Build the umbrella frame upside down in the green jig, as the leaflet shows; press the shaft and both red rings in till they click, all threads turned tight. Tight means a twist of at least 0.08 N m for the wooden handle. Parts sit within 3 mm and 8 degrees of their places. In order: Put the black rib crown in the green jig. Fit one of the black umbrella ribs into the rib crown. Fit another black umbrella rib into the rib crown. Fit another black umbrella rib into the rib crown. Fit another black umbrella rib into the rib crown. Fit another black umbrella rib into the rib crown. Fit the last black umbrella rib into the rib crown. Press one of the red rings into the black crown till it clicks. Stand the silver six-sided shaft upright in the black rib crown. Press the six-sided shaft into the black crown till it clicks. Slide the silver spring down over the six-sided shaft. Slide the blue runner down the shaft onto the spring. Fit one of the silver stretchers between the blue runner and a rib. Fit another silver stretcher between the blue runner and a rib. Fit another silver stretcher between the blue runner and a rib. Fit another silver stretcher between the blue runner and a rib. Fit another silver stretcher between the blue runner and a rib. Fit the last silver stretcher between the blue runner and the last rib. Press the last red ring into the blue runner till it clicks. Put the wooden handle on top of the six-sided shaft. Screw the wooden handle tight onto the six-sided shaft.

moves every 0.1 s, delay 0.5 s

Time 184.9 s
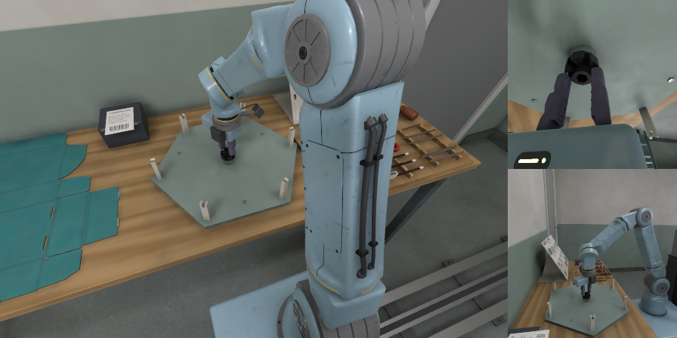C549 R485618368501600500575499434027e523524309

R552498509500508500500
R552499509500508500500
R552499509500508500500
R552500509500508500500
R552501509500508500500
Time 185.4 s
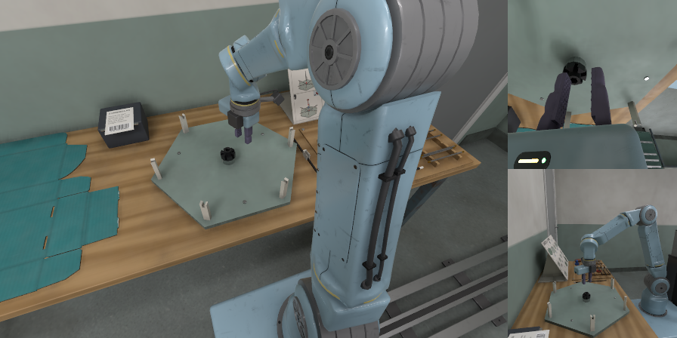C549 R501609371501600500569499428019e529522303

R551502509500508500500
R551502509500508500500
R552503509500508500500
R552504509500508500500
R551504509500508499500
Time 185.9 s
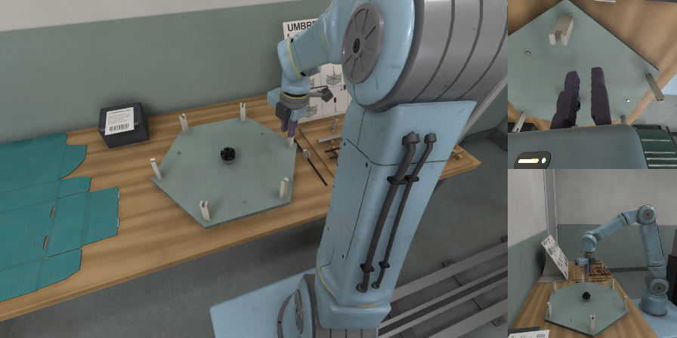C549 R529608376500600500558500418016e535522303

R550506509500508499500
R549509508500508500500
R542511507500507500500
R530513505501505500500
R517511503
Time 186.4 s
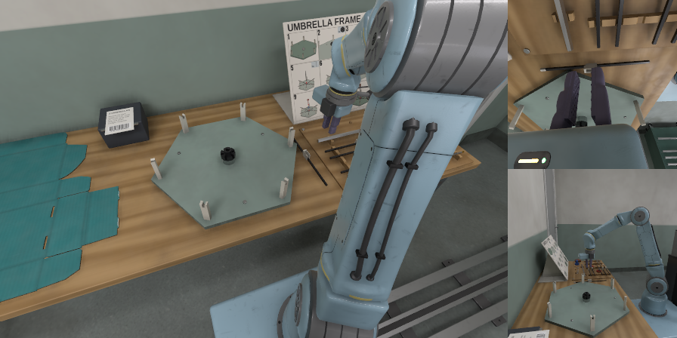C549 R557610381500600499544500410016e543524310

hold
R500500501500500499500
hold
R500500500
R500506500
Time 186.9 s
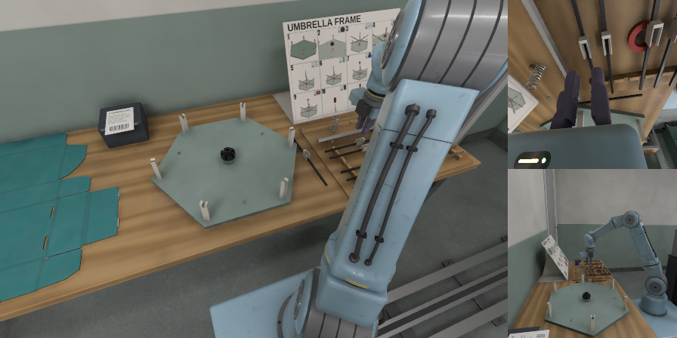C549 R578615385500600500533500406016e550529317

R499515501
R499520501
R499521501
R499517501
R499510502
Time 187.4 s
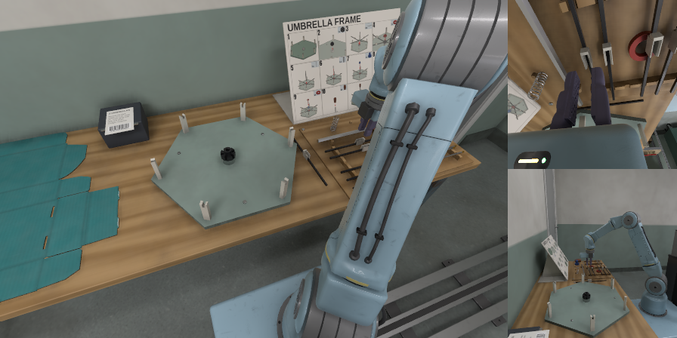C549 R579616385501600500533500406016e551529318

R499504501
hold
hold
R500500500500500500484
hold
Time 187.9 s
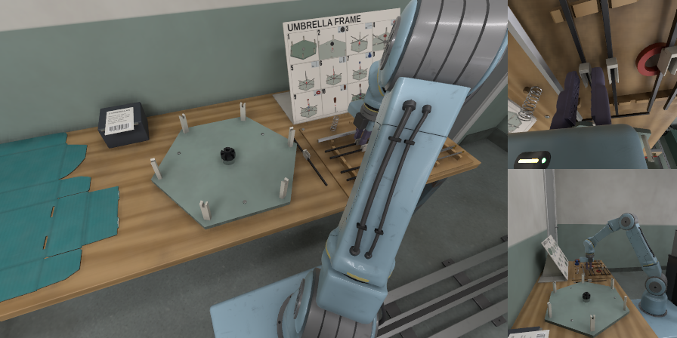C549 R579625386500600500533500406016e552531322

hold
hold
hold
hold
hold
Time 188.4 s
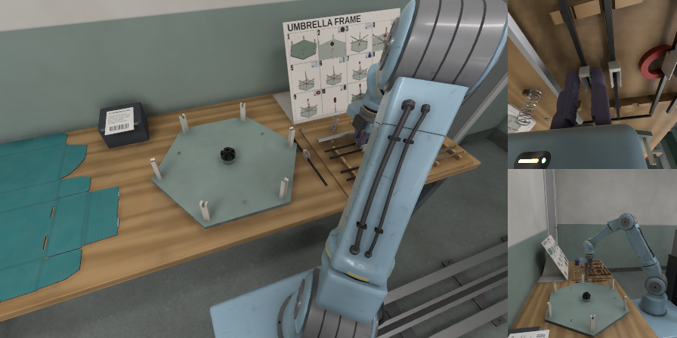C549 R579626386501600500533500406010e552531322

hold
R497489501500499500500
R492477502500497500500
R478473504500493499500
R464476506500488499500
R455481508501485498500
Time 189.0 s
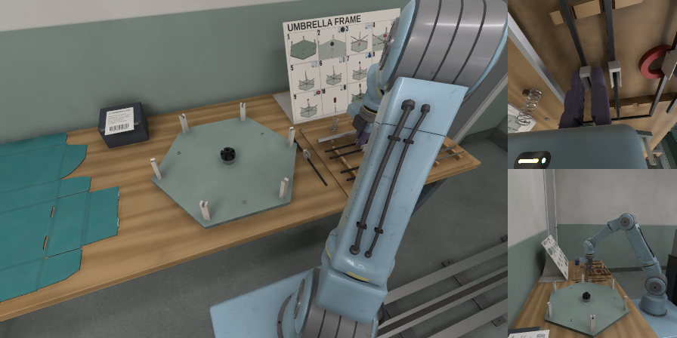C549 R579626386501600500533500406009e552531322

R452485508501484498500
R451489509501483498500
R451490509502483498500
R450491509502483499500
R451492509502484499500
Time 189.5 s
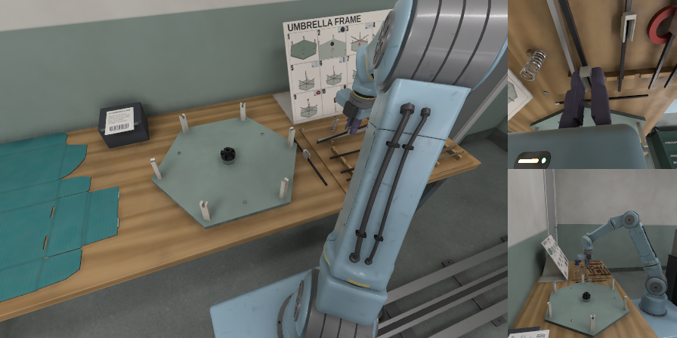C549 R565614389502600501548500412009e545527317

R451494509502484498500
R449496509502483498500
R449499509502483498500
R450500509503483499500
R450500508503483499500
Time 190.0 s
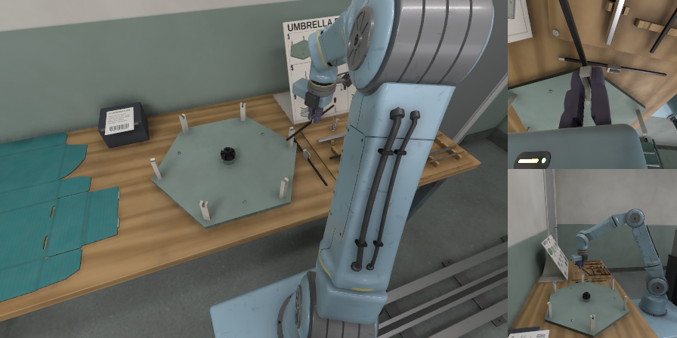C549 R538609393505600505573500431009e538526315

R450501509503483499500e481505509
R451504509503484499500e481507511
R454507508503485499500
R465510506503489500500
R477511504502493500500
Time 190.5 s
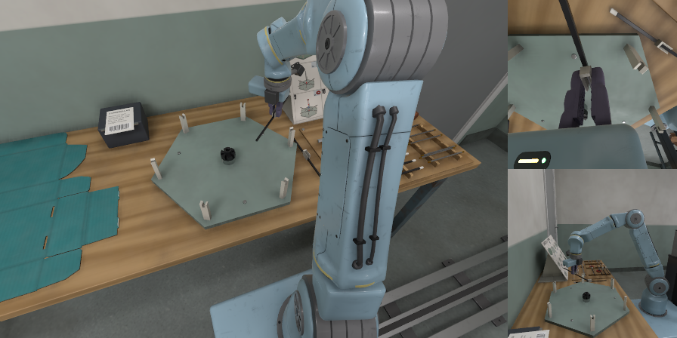C549 R511608397506599512591500458009e530528318

R489507502501496500500
hold
hold
hold
hold
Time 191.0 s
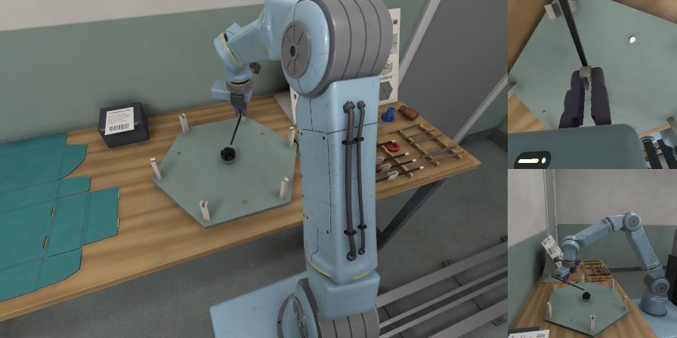C549 R490612401504598517598500480009e522531324

hold
R501500500
hold
R501500500
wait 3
R500502499
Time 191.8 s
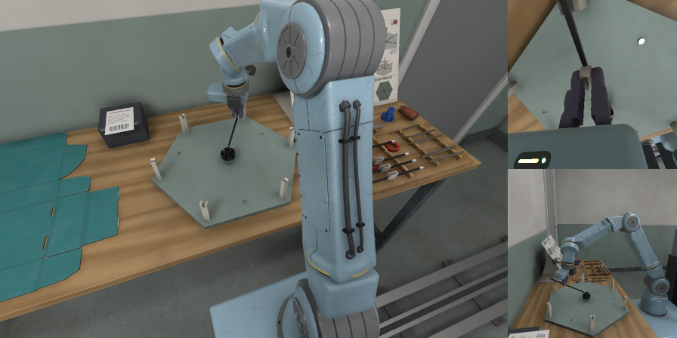C549 R489612401503598518598500481009e522532324

R499505499
R499508499
R499510499499500499500
R500508500
R501505500
R501502500
hold
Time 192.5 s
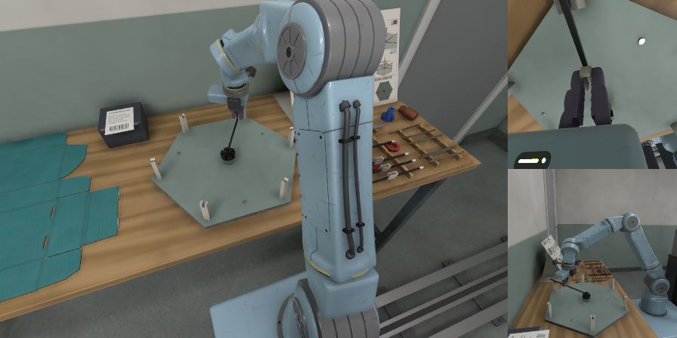C549 R489614401503598518598500481009e522532325

hold
R500500500500500500510
R500500500500500500507
hold
hold
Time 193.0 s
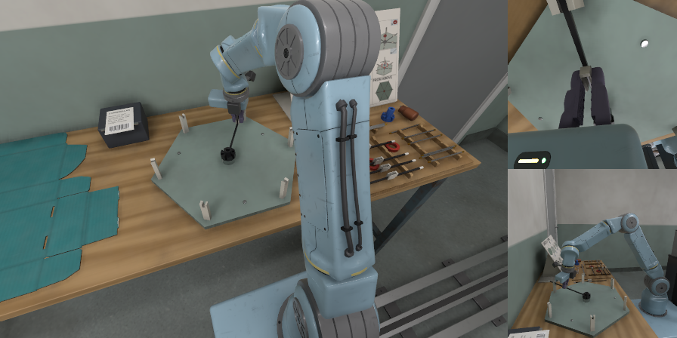C549 R489617401504598517598499481009e521533326

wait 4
R501499500
R502497499
R504490497500501500500
R507480493500502500500
R519477489499506500500
R536483484498511500500
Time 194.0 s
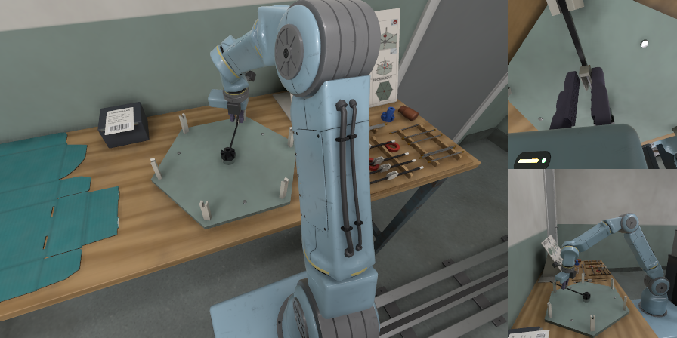C549 R489617401504598517598499481016e521533326

R549492482498515501500
R552497481498516501500
R552500481497517501500
R553501481497517502500
R553502481497516502500
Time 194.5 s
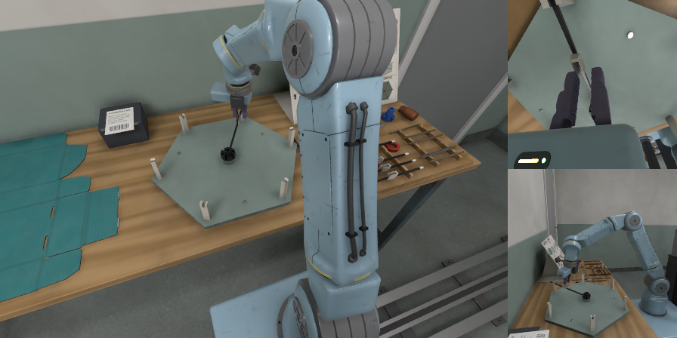C549 R495609397505599516597499475016e525528318

R552503481497516501500
R551502482498516501500
R553502482498516502500
R552503482498516502500
R553503481498517502500
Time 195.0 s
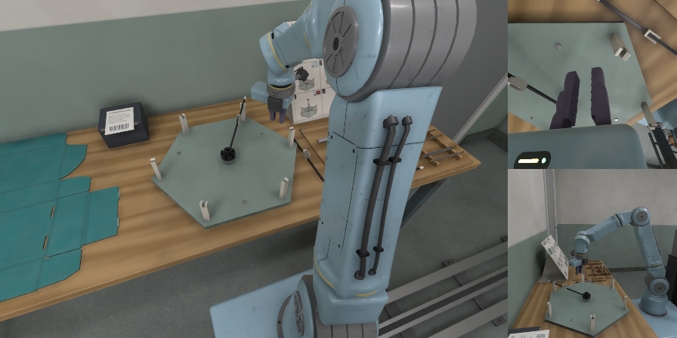C549 R524608387506599509585500447016e534523308

R552503481498516502500
R552503482499516502500
R552505482499516502500
R551508482499516502500
R543511485499514502500
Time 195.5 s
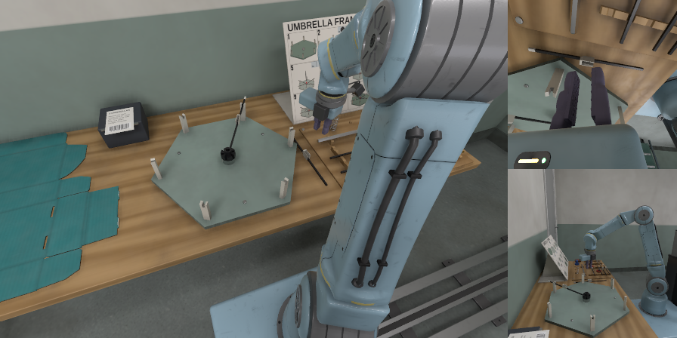C549 R552609377505600504565500424016e540522302

R530513490499509501500
R518511494499505500500
R507506497500502500500
hold
hold
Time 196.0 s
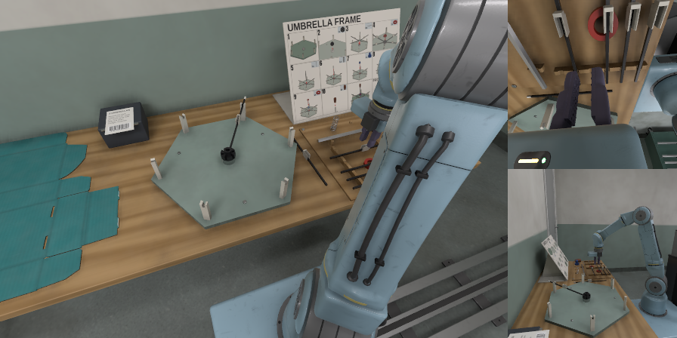C549 R580612368501600501540500408016e547523303

hold
hold
R499509501
R499519502
R499523501
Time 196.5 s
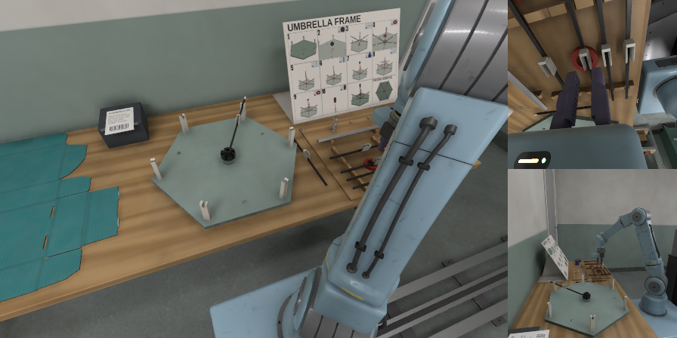C549 R586616365500600500533500406016e549523305

R500520500
R499512501
R499506502
R499502502501500500500
hold
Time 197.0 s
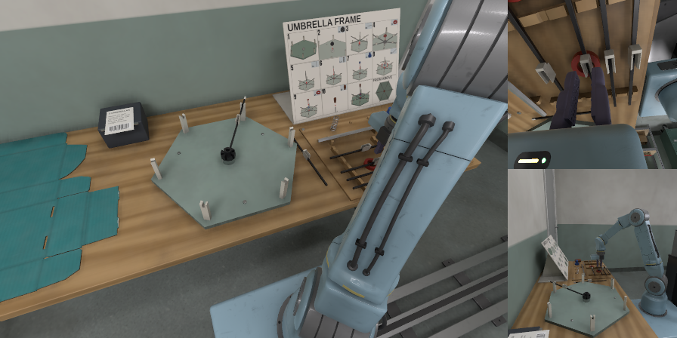C549 R586622366500600500533500406016e551525308

hold
R500500500500500500484
hold
hold
hold
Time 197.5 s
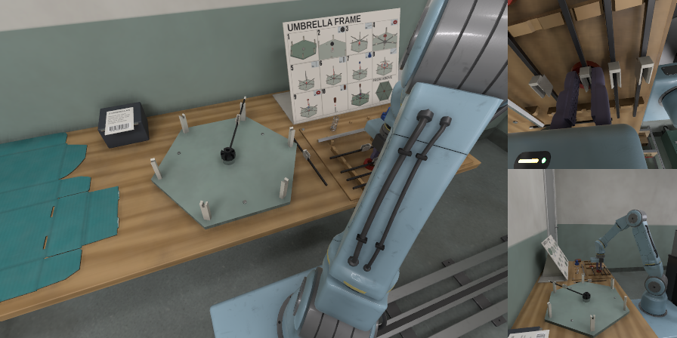C549 R586626366500600501533501406016e551526310

hold
hold
hold
hold
R496487499500502500500
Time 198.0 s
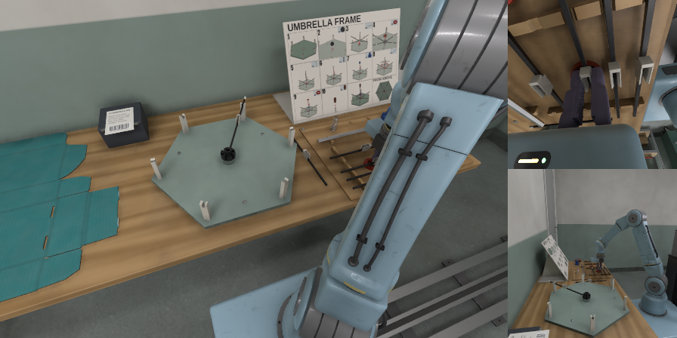C549 R586626366500600501533501406009e551526310

R489476498500506500500
R473475494500515499500
R458482491500523498500
R449487488500527497500
R447491487500529498500
R447494488500530498500
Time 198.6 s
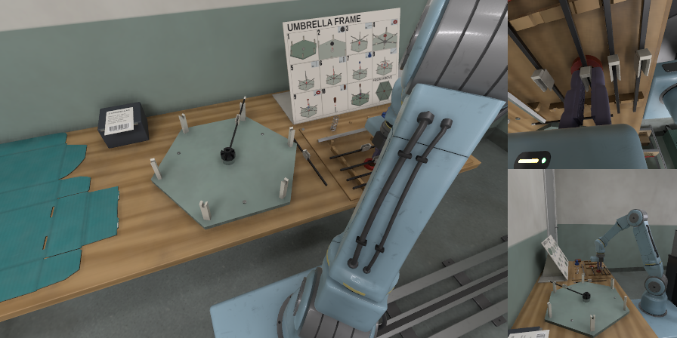C549 R584621366500600501529501404009e549524307

R447495488499530498500
R446495488499530498500
R447495487499530498500
R447494487498530498500
R446494487498530498500
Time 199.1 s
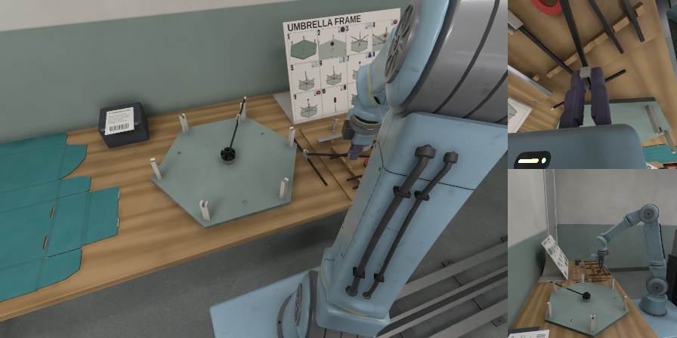C549 R558614360505600500481501402009e538519293

R446495488498530499500
R446496487498530499500
R447496488497529499500
R446496488497530500500
R445497488497530500500
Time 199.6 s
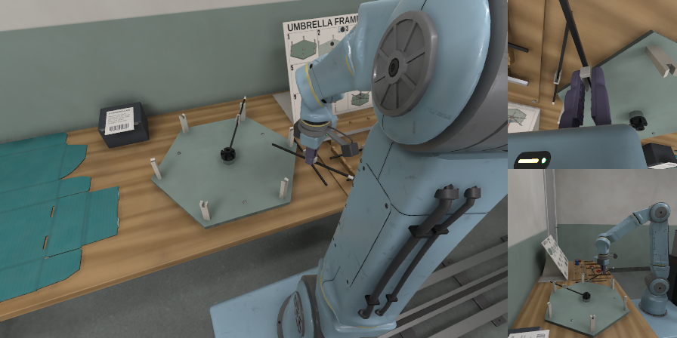C549 R529611353508599494432501427009e533518286

R445498487498530500500
R446501487498529500500
R449503488498528501500
R459507491498522501500
R473510495499515501500
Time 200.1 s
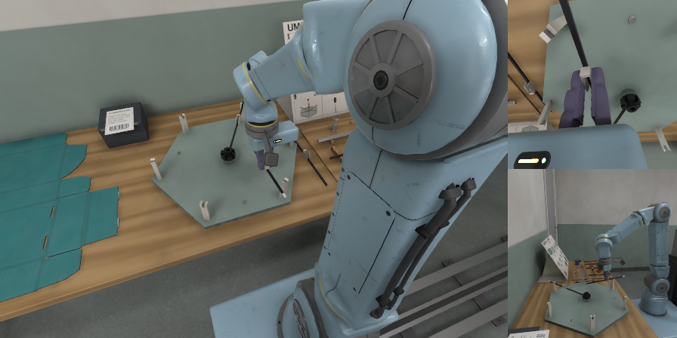C549 R500608345505599486404501473009e529519288

R487507498
R496503500500502501500
hold
R501500501
R501500500
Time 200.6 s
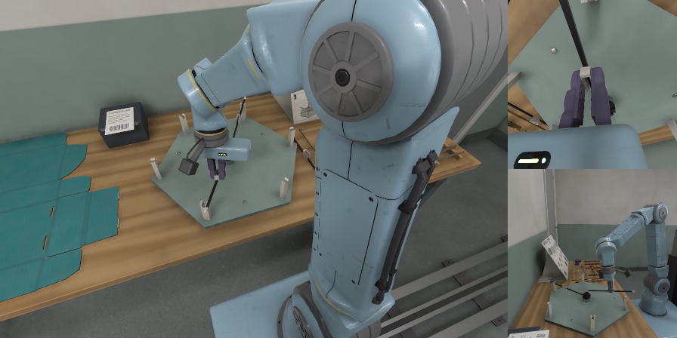C549 R476611339498598483401501517009e523520294

R501502501
R501505501
R500509501
R500511500
R500509500499500500500
R500506500499500499500
